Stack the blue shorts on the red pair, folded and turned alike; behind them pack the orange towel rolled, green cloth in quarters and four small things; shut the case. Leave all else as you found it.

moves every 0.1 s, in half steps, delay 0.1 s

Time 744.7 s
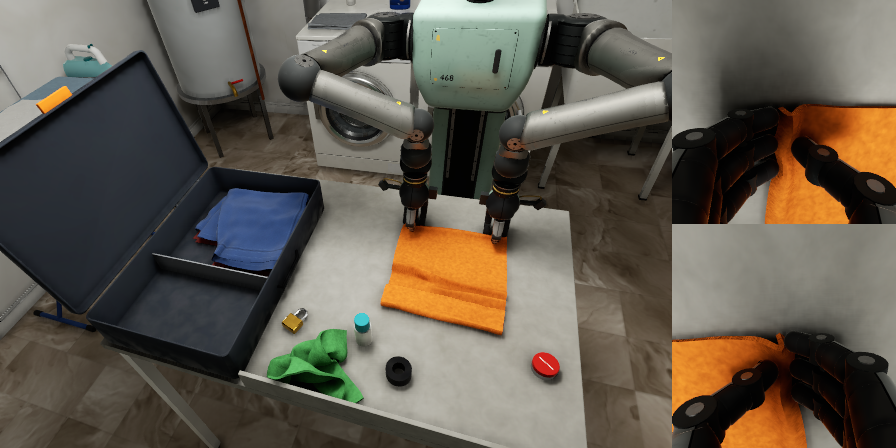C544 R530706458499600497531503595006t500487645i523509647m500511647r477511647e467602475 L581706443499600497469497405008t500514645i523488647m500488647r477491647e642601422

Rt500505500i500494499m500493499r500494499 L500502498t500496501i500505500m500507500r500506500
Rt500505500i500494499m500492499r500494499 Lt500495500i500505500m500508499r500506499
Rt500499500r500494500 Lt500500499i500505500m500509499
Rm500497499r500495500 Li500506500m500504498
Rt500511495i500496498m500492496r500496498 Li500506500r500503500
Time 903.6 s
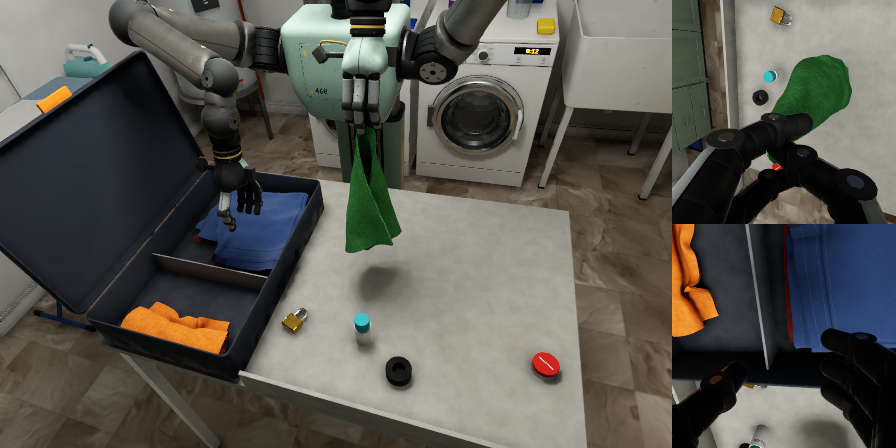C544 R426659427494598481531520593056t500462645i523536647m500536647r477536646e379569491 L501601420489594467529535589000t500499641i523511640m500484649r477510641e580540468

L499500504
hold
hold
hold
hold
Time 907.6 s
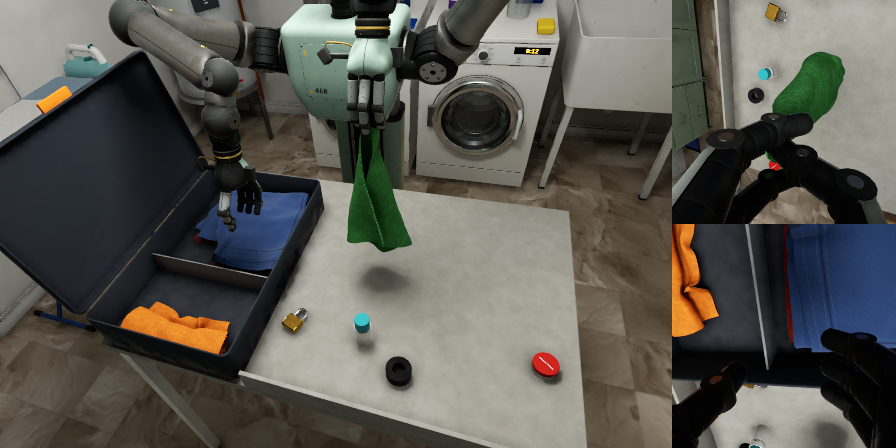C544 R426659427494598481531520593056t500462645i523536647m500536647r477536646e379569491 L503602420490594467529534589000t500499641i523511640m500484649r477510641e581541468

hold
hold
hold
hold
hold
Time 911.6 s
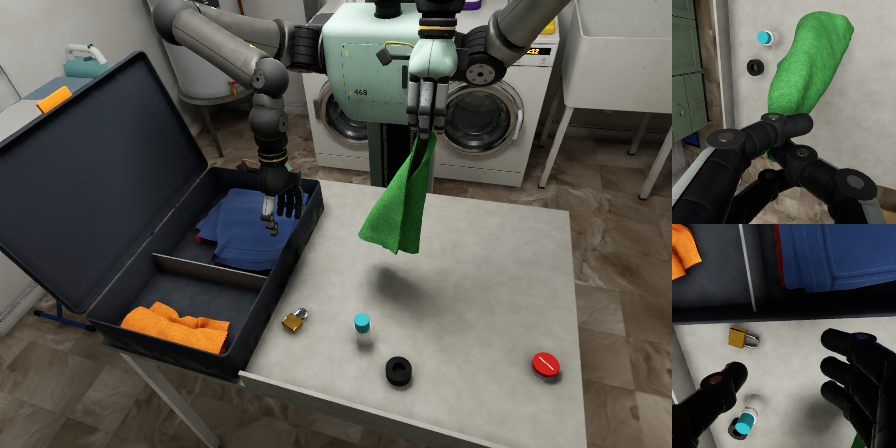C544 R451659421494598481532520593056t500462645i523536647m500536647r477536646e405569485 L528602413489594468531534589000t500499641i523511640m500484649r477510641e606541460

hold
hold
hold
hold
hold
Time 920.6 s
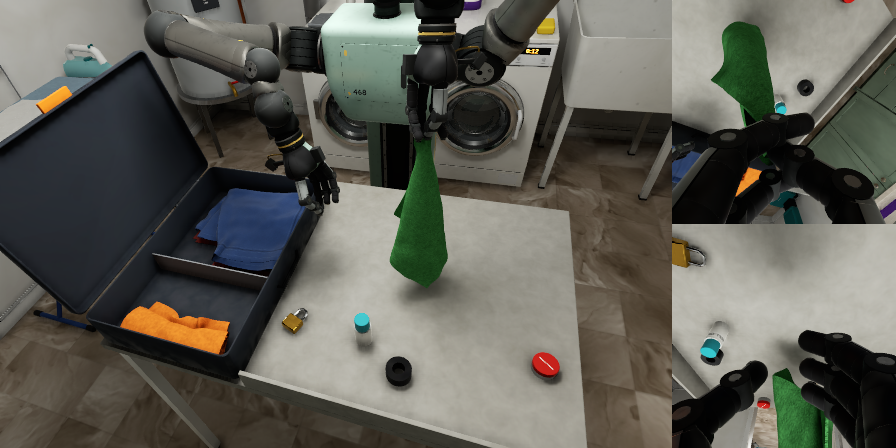C544 R475654427532592477535511593024t500478644i523520647m500520647r477520646e395577491 L528603412492594468524471407000t500496641i523511640m500483650r477510641e604538464

R517496510499498494500 L499498502496534485500
R517496510499498494500 L499498502496534485500r500501500
R517496508499500494500 L500500502495532487500m500526490
R512496505 L500500502496520493500
R505498503500500498500
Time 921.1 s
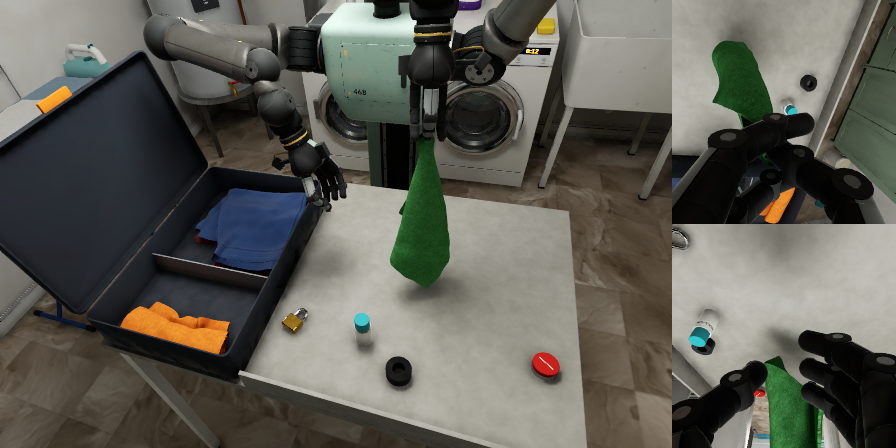C544 R479653429537590477535509593024t500478644i523520647m500520647r477520646e394579492 L528603411495594466489466407000t500496640i523511640m500483650r477511641e602537464

Li500501500
hold
Lt500485490m500527489
hold
hold
hold
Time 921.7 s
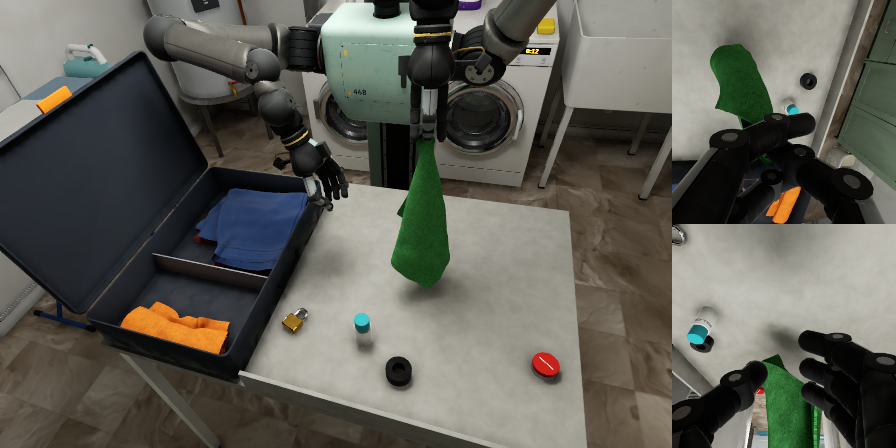C544 R480653430538589477535509593024t500478644i523520647m500520647r477520646e394579492 L528603411495594466487465407000t500496641i523512640m500483650r477511641e602537464

hold
Lr500501499
hold
hold
R501498504
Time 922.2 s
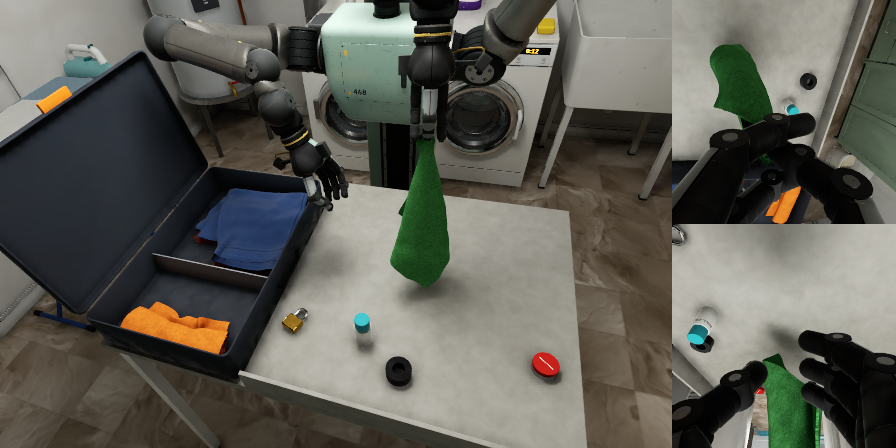C544 R480653430538589477535509593024t500478644i523520647m500520647r477520646e394579492 L528603411495594466487465407000t500496641i523512640m500483650r477512640e602537464

hold
R500498502
Lt500484489
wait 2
R519502503500498494500t500501500i500498500m500498500r500499500e505500495 Lm500528489
R538506505501498487500t500499500i500499500m500499500r500500501
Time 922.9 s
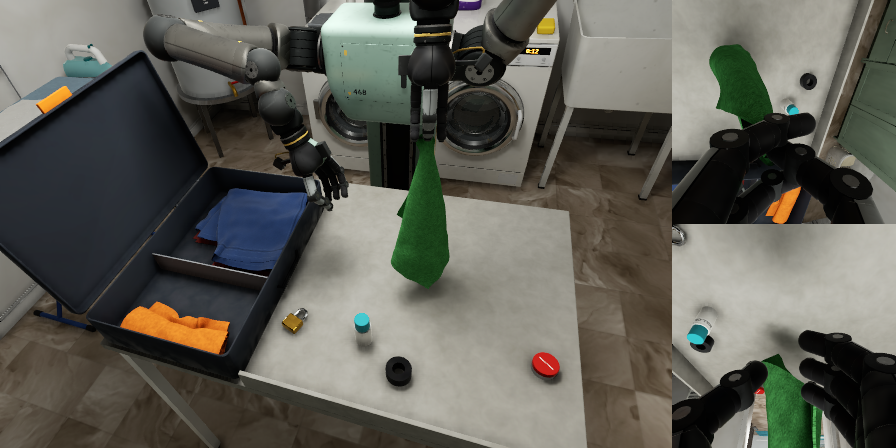C544 R480653430538589477535509593024t500478644i523520647m500520647r477520646e394579492 L528603411495594466487465407000t500496641i523512640m500483650r477512640e602537464

R546508503500498485500t500503500i500498500m500498500r500498500
R548508502498496486500t500500501r500499500
R546508503498496486500t500501500i500500501m500500501
R547508505500498485500t500502499i500498499m500498499r500497499
R547506505500498485500t500501500i500499500m500499500r500498500
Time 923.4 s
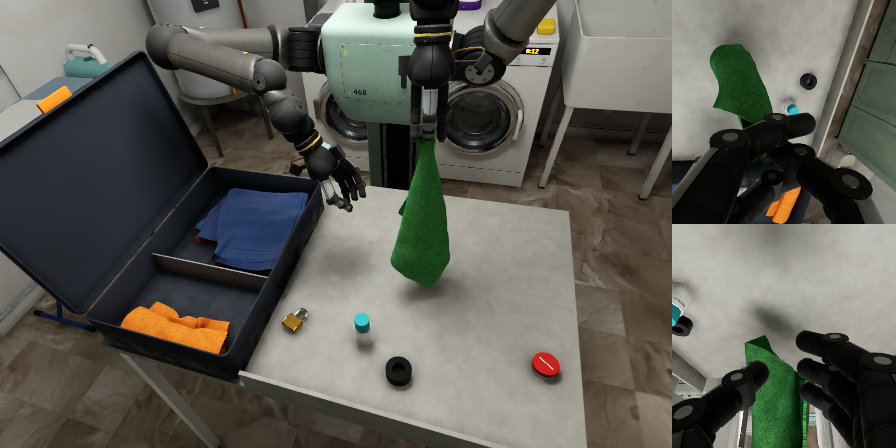C544 R491655430549584478533505594021t500479645i523518647m500518647r477519647e395583488 L528603411495594466487465407000t500496641i523512640m500483650r477512640e602537464

R547506505500496485500t500501500r500499500
R544508503500496485500t500504499i500498499m500498499r500499499
R542508504498498486500t500508498i500496499m500496499r500497499
R526504504t500499500i500500501m500500501r500500501
R509500502t500501500i500499500m500499500r500499500
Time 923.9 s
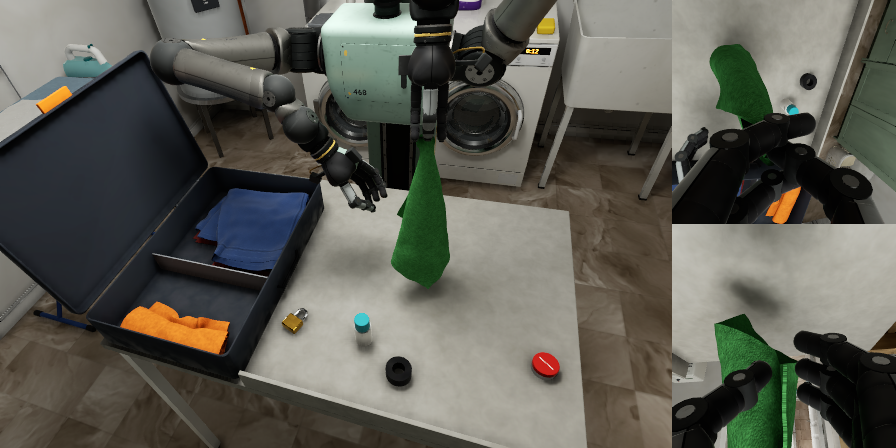C544 R504657430560577480531500595015t500483644i523516646m500516646r477516646e396590483 L528603411495594466487465407000t500496641i523512640m500483650r477512640e602537464

Rt500497502i500502501m500502501r500501501
Ri500501500
Rt500499501
R502500501m500501500
R510504498
R519506493e516500481
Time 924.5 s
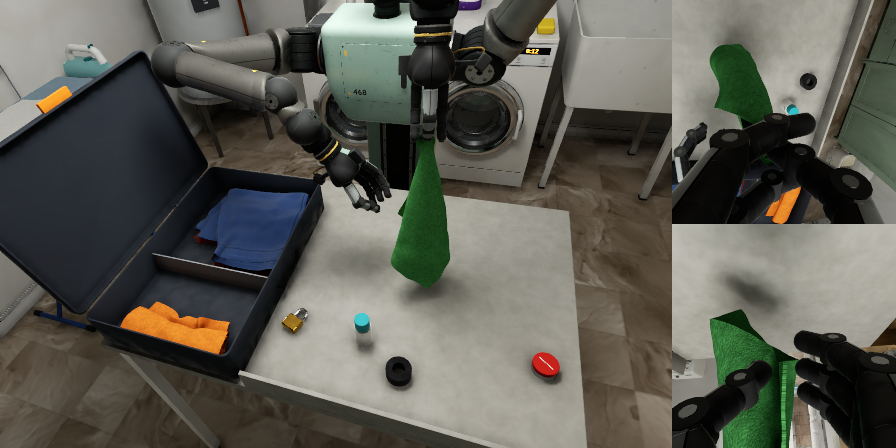C544 R505658430561577479531500595018t500481645i523517647m500517647r477517647e397590482 L528603411495594466487465407000t500496641i523512640m500483650r477512640e602537464

R523508492e521500478
R525508492e519500479
R523506492
R523504492
R525502494
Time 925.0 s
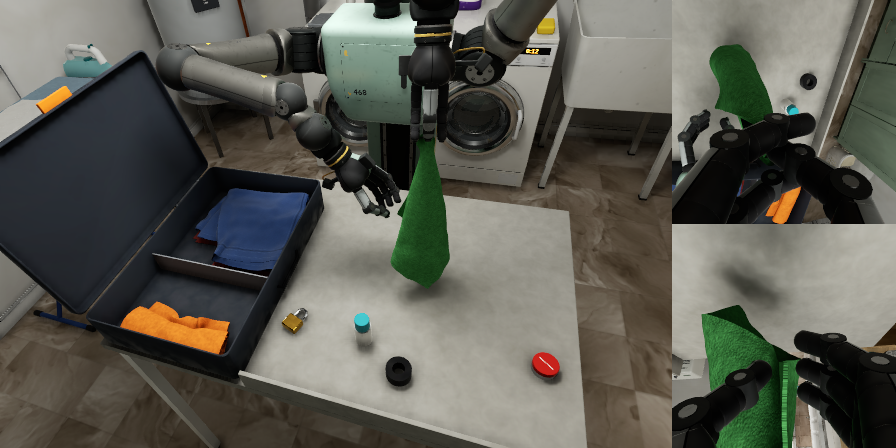C544 R511660427561577480531500595018t500481645i523517647m500517647r477517647e401590477 L528604411495594466487465407000t500496641i523512640m500483650r477512640e602537464

R525502494
R525502494
R525502494
R525500494
R524498496
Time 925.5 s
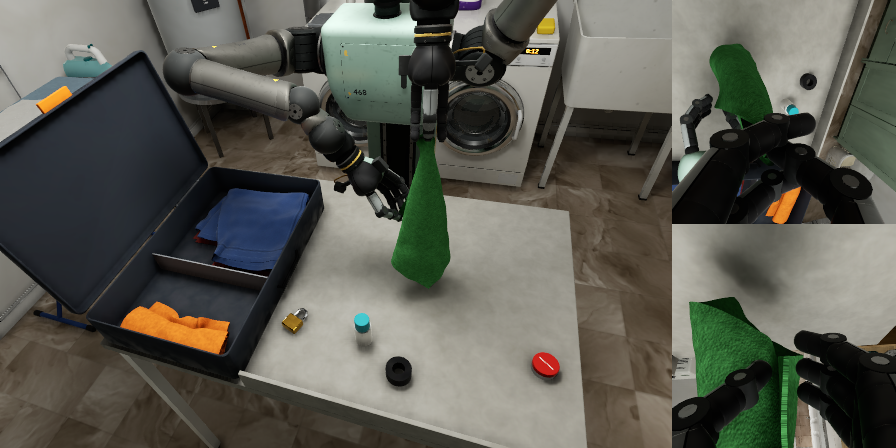C544 R518661425561577480531500595018t500481645i523517647m500517647r477517647e407591472 L528604411495594466487465407000t500496641i523512640m500483650r477512640e602537464

R515498500
hold
hold
hold
hold
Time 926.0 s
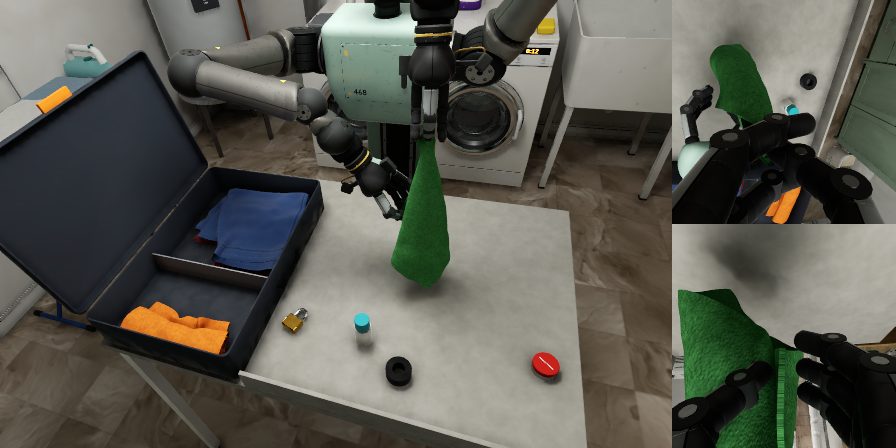C544 R521661424561577480531500595018t500481645i523517647m500517647r477517647e410591469 L528603411495594466487465407000t500496641i523512640m500483650r477512640e602537464

hold
Rt500502500i500498500m500498500r500497500
Rt500506500i500495500m500495500r500494500
Ri500495500m500495500
Rt500506500i500495500m500495500r500494500
Rt500506500i500495500m500494500r500494500
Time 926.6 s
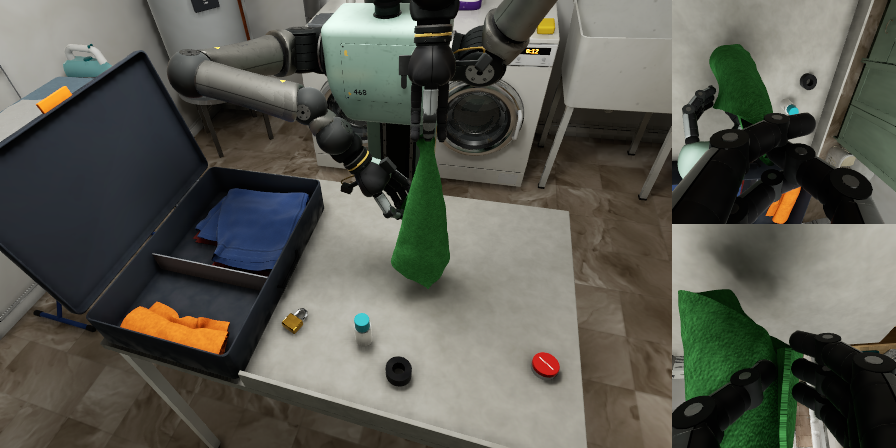C544 R521661424561577480531500595009t500486645i523513647m500513647r477512647e409591470 L528603411495594466487465407000t500496641i523512640m500483650r477512640e602537464

Rt500506500i500495500m500495500r500494500
Rt500506500i500495500m500494500r500494500
Rt500506500i500494500m500494500r500494500
Rt500507499i500494500m500493499r500494499
Rt500503498i500494499m500497498
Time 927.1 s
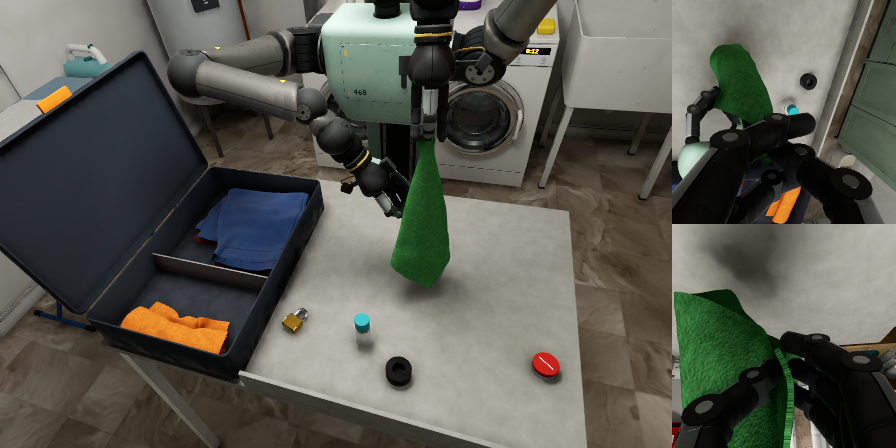C544 R521661424561577480531500595002t500490647i523506647m500509648r477504647e409591470 L528604411495594466487465407000t500496641i523512640m500483650r477512640e602537464

Rt500509496i500497498m500492497r500496498
Rt500519490i500493496m500487494r500492496
Rt500527485i500490495m500482493r500488494
Rt500529483i500490495m500480492r500489494
Rm500480491
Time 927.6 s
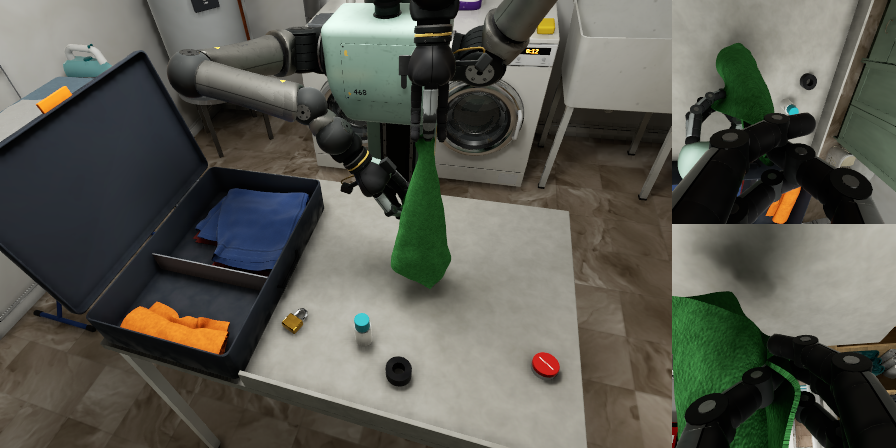C544 R521661424561577480531500595000t500494645i523496643m500511648r477494643e409591470 L528604411495594466487465407000t500496641i523512640m500483650r477512640e602537464

Rt500525484r500496498
Rm500477490
hold
hold
hold
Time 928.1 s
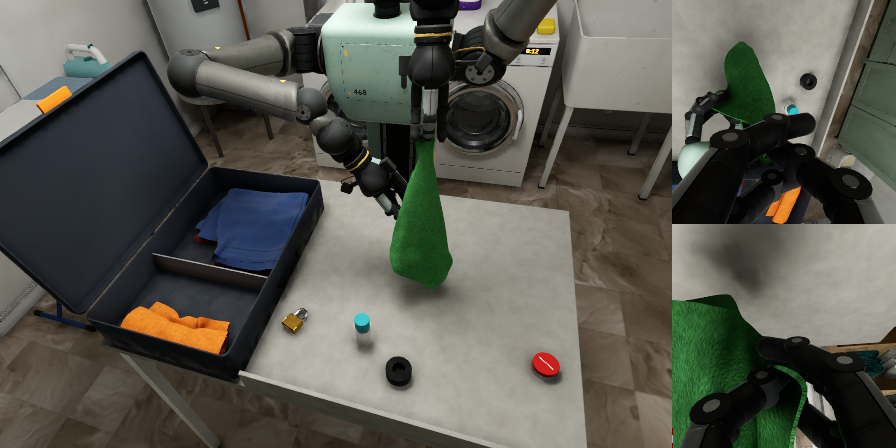C544 R521661424561577480531500595000t500497644i523491640m500513649r477489641e409591470 L528604411495594466487465407000t500496641i523512640m500483650r477512640e602537464

hold
hold
hold
hold
hold
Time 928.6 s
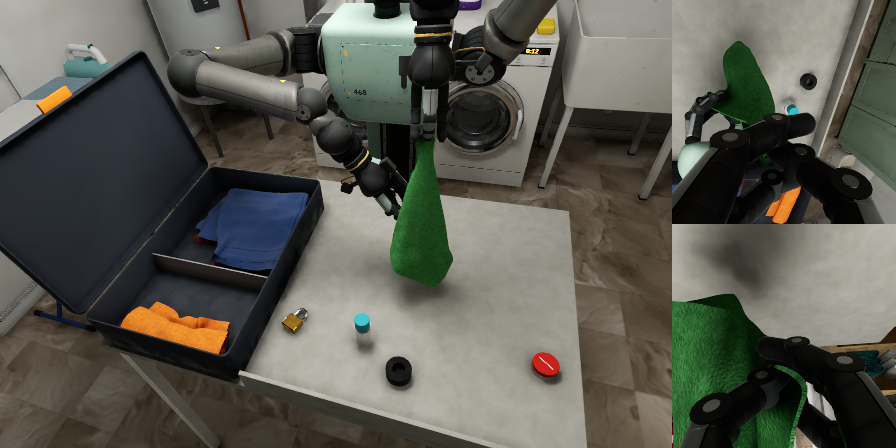C544 R521661424561577480531500595000t500497644i523491640m500513649r477489641e409591470 L528604411495594466487465407000t500496641i523512640m500483650r477512640e602537464

hold
hold
hold
hold
hold
R490496501501500504500 L503500503503486503500
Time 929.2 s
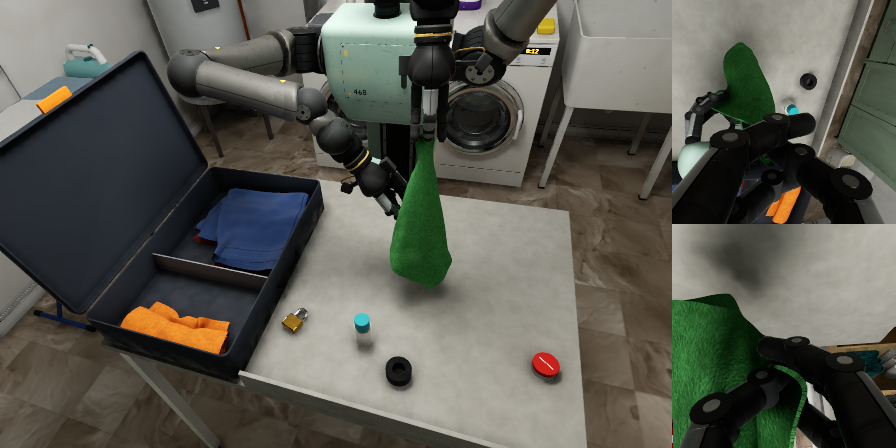C544 R521661424561577480531500595000t500497644i523491640m500513649r477489641e409591470 L528604411495594466487465407000t500496641i523512640m500483650r477512640e602537464

R479494499501500506500 L507502502505472511500
R473492501500502508500 L509504502505468513500
R475492500501502510500e500476508 L511506501505468513500
R478490502502500510500e502472508 L511506503505466513500
R478490504502500508500e502478508 L513506503505466513500
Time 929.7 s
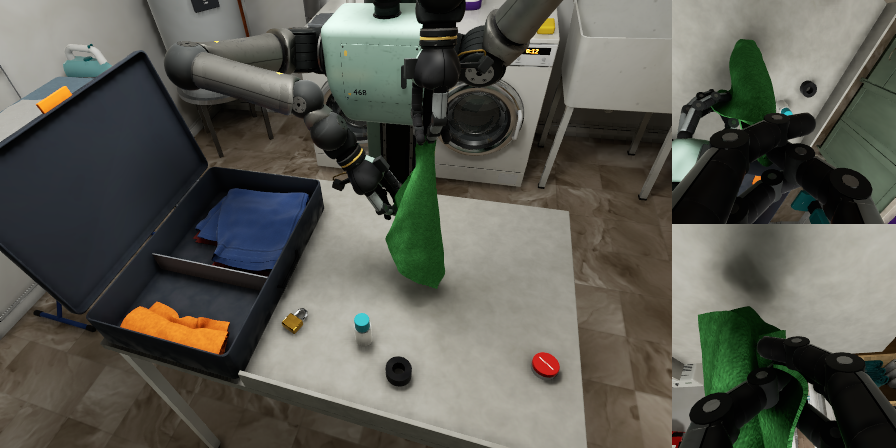C544 R515660424556581480532501595000t500498644i523491640m500513649r477489640e409587471 L530605411494595469514470406000t500495641i523512640m500483650r477512640e604539462

R478490504500502508500e500484506 L511508503505466513500
R479492505501502510500 L511508503505468513500
R481490505501502510500 L511508503505468513500
R481490507501500510500 L513508501505466513500e513512495
R484490508502500510500 L513510503504466509500e507508496
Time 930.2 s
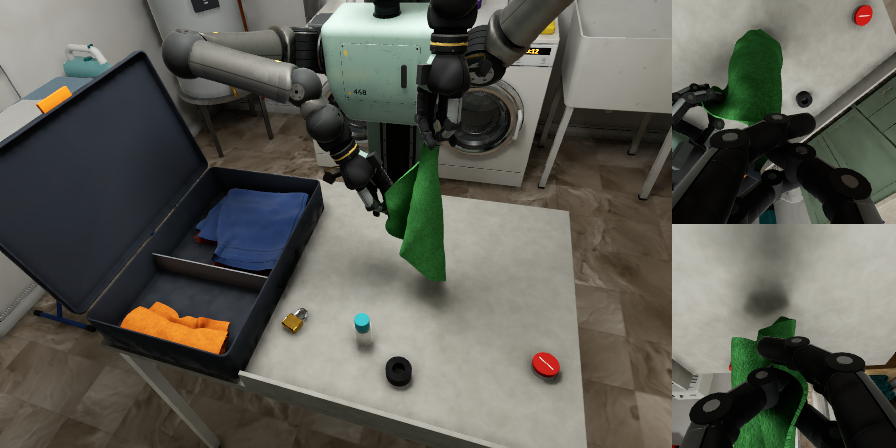C544 R509657424548585480533503594000t500498644i523491640m500513649r477488640e409582473 L533608411491596472546479414000t500495641i523512640m500483650r477512640e609542460

R482488511502502510500 L513510503504466509500t500484489e507508494
R482486509501502510500 L513510503506466509500
R482488511501500510500 L515512502506464509500
R484488510501500510500 L515512502504466509500
R484486508501502512500 L515514502504466509500
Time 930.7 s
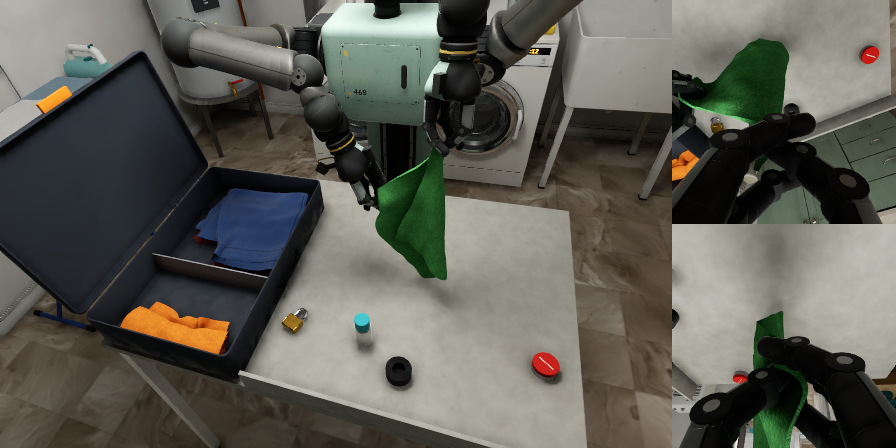C544 R505655427540589481533505594000t500498644i523491640m500513649r477488640e410577475 L537611411492596474573488433000t500495641i523512640m500483650r477512640e612545459

R486484508501500512500 L516514504504466507500
R487486507501500510500 L514514505506466507500
R487484507501502510500 L513514503506464507500
R489484507503502512500 L513514501506464507500e507508496
R491482504503500512500 L513514501504466507500e507508496
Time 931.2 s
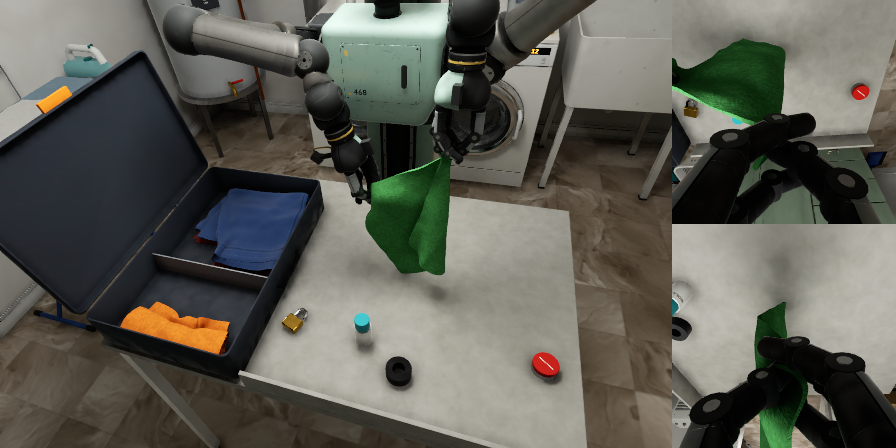C544 R501651428531593482534507594000t500498644i523491640m500513649r477488640e413571476 L542615411493597476592497460000t500495641i523512640m500483650r477512640e616548456

R491480506501500510500 L515514502504466507500e509510494
R491480504501500510500 L515516502506466507500e508512492
R491480506501500512500 L513518503506466507500e508512490
R493480504501502512500 L513518501506464507500
R495480503501502512500 L513518501506464507500
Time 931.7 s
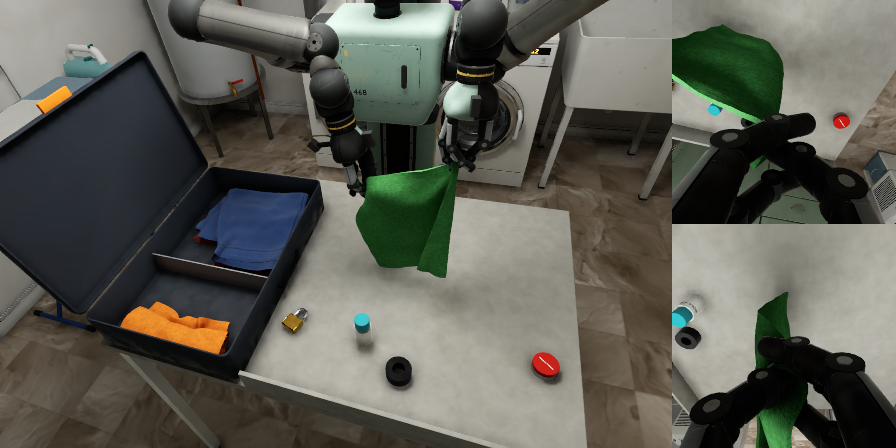C544 R498646429521596483533510594000t500498644i523491640m500513649r477488640e418564477 L545620411493598479599505491000t500494641i523512640m500482651r477512640e618551455

R497482503501500512500 L511520503506464507500t500486490
R499482502501500512500 L509520504503466505500
R499484502501500512500 L509522502503464505500
R498484500501500510500 L507524502503464505500
R498486500501500510500 L507526504505464505500e502510493
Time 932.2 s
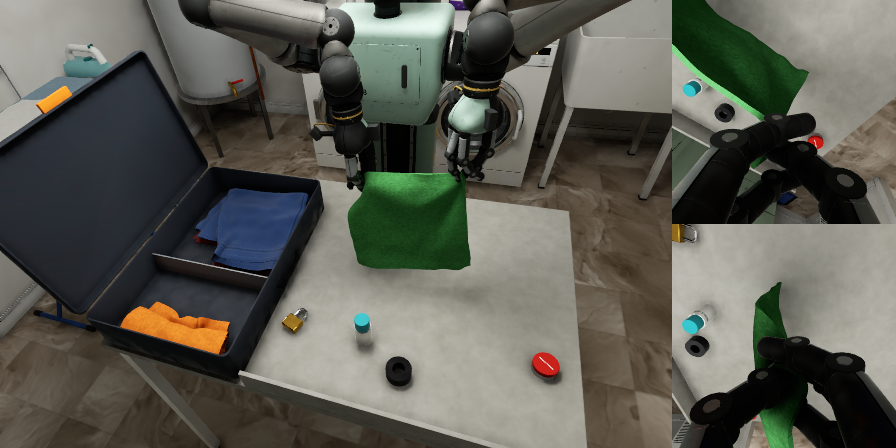C544 R498642429510598484532512594000t500498644i523491640m500513649r477488640e426558477 L549626411494598482596510525000t500494641i523512640m500482651r477512640e621555453

R499486502501500512500 L507524504505466505500
R499486502501500512500 L507526504503466505500
R499484502501500512500 L505528505503464505500
R499486502501500512500e539474507 L505530503503464505500
R499488502501502510500e538472511 L503528503503468503500
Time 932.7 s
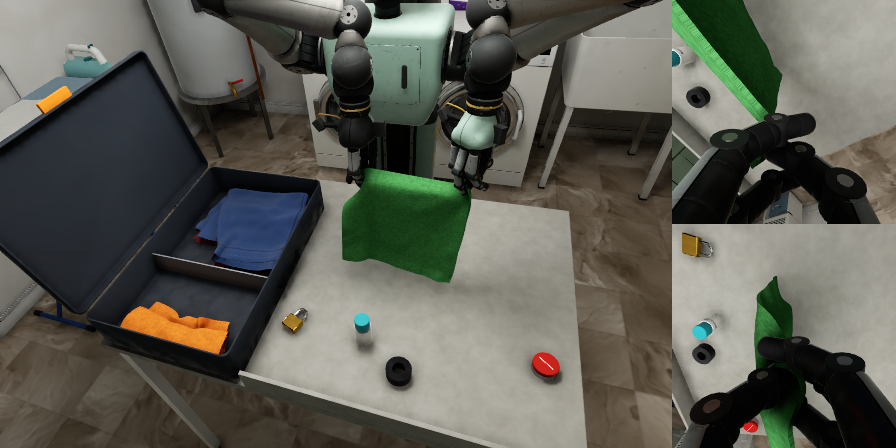C544 R498638429499599485531514594000t500498644i523491640m500513649r477489640e434554477 L551634411495599485582513556000t500494641i523512640m500482651r477512640e623559450

R499492502500502506500 L501516504502480501500
L501504504
hold
hold
hold
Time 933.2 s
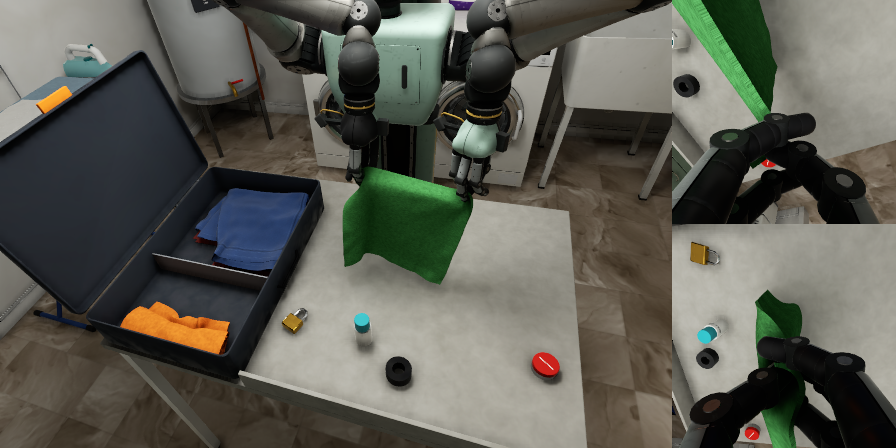C544 R498637429495599486531515594000t500498644i523491640m500513649r477490641e439550479 L551637411495599486574513566000t500494641i523512640m500482651r477512640e623561449

hold
hold
hold
hold
hold
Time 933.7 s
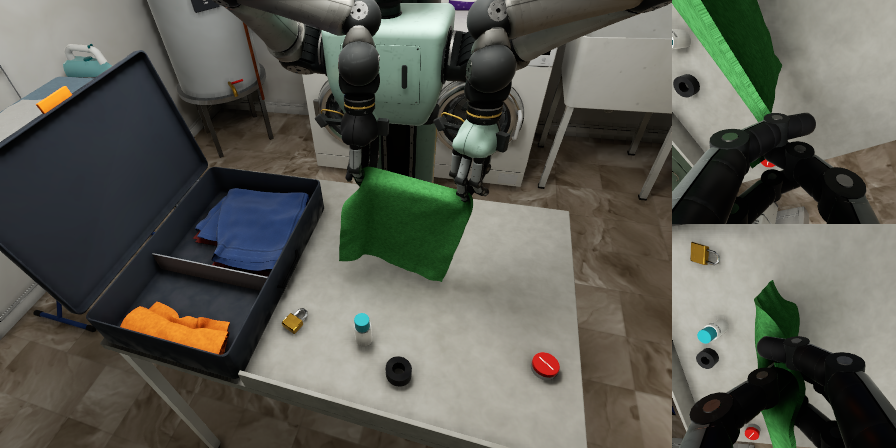C544 R498637429495599486531515594000t500498644i523491640m500513649r477490641e439550479 L551637411495599486574513566000t500493641i523512640m500482651r477512640e623561449

hold
hold
hold
hold
hold
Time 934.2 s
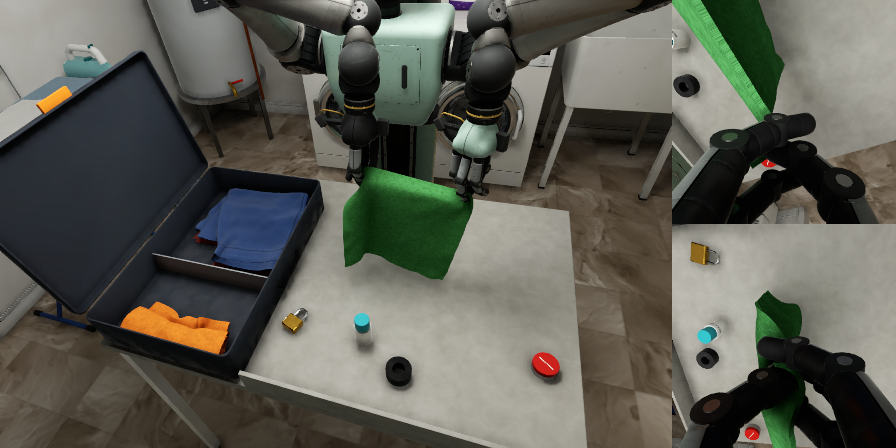C544 R498637429495599486531515594000t500498644i523491640m500513649r477490641e439550479 L551637411495599486574513566000t500494641i523512640m500482651r477512640e623561449

hold
hold
hold
hold
hold
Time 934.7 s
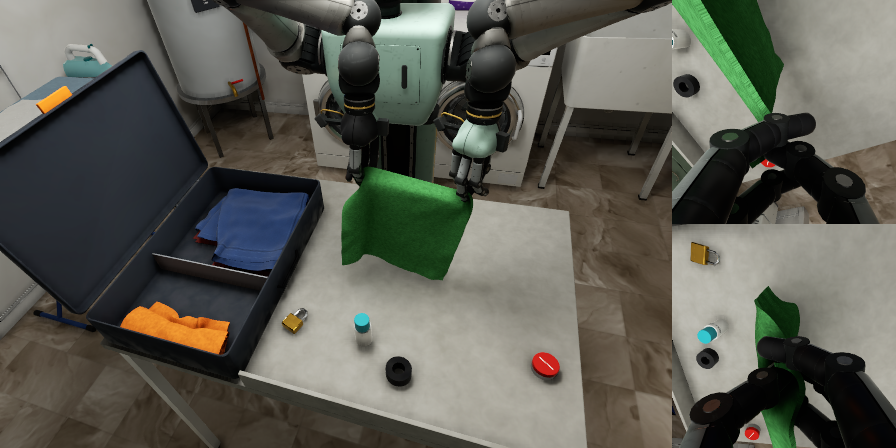C544 R498637429495599486531515594000t500498644i523491640m500513649r477490641e439550479 L551637411495599486574513566000t500493641i523512640m500482651r477512640e623561449

hold
hold
hold
hold
hold
hold
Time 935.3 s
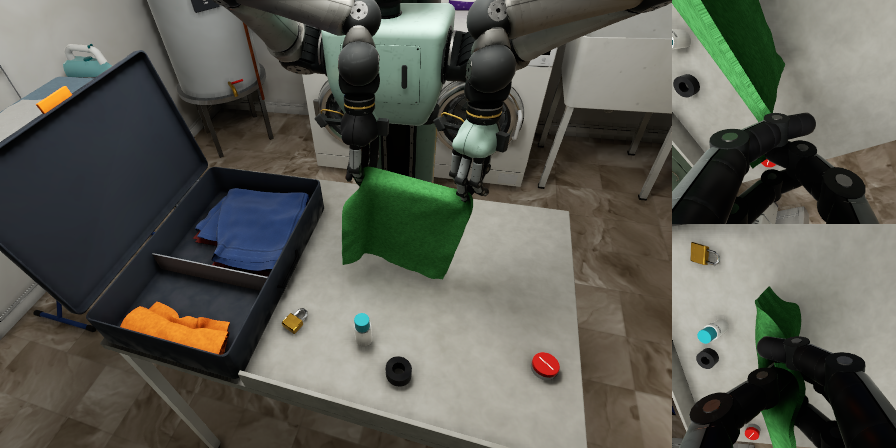C544 R498637429495599486531515594000t500498644i523491640m500513649r477490641e439550479 L551637411495599486574513566000t500494641i523512640m500482651r477512640e623561449

hold
hold
hold
R490498484502500500500 L493498481502500500500
R484500463504500499500 L486498462504500499500
